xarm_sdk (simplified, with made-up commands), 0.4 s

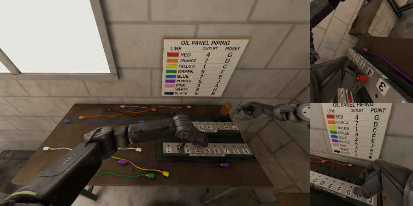R 480 -396 183, 7 60 -80, 100 -7 3, 16, tips 13 19 105, 13 59 105, 5 37 63, -8 34 56, -18 33 50. L 399 -203 56, 27 -6 -96, 21 98 0, 0, tips 4 -32 102, 13 -52 105, 6 -38 53, -8 -36 46, -18 -35 43. Base. Head 0 42. Camera 132 -3 572, 74 0 -67, 0 -100 0
right.set_servo_cartesian([479.5, -395.9, 183.0, 177.9, -37.2, 87.1])
right.set_gripper_position(171)
right.move_thumb(12.6, 19.1, 104.5)
right.move_index(12.8, 59.1, 105.0)
right.move_middle(5.3, 36.6, 62.6)
right.move_ring(-8.4, 33.6, 55.6)
right.move_little(-18.0, 32.8, 50.4)
left.set_servo_cartesian([399.3, -203.1, 55.9, 179.8, 16.3, 167.8])
left.set_gripper_position(2)
left.move_thumb(3.7, -32.1, 102.1)
left.move_index(13.2, -51.8, 104.9)
left.move_middle(5.7, -38.1, 52.7)
left.move_ring(-8.4, -35.8, 46.2)
left.move_little(-18.4, -34.8, 43.0)
base.move(0.0, 0.0, 0.0)
head.move(0.1, 42.0)

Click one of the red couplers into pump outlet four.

right.set_servo_cartesian([482.0, -396.1, 181.9, 178.1, -37.1, 87.0])
right.set_gripper_position(173)
right.move_thumb(12.7, 18.9, 104.5)
right.move_index(12.7, 59.3, 105.0)
right.move_middle(5.1, 36.6, 63.0)
right.move_ring(-8.5, 34.4, 55.6)
right.move_little(-17.6, 33.5, 50.3)
left.set_servo_cartesian([399.4, -204.3, 56.6, 178.9, 15.8, 167.8])
left.set_gripper_position(0)
left.move_thumb(13.2, -36.6, 100.1)
left.move_index(14.8, -42.8, 100.9)
left.move_middle(5.7, -37.1, 58.3)
left.move_ring(-8.4, -34.3, 49.7)
left.move_little(-17.9, -33.8, 46.0)
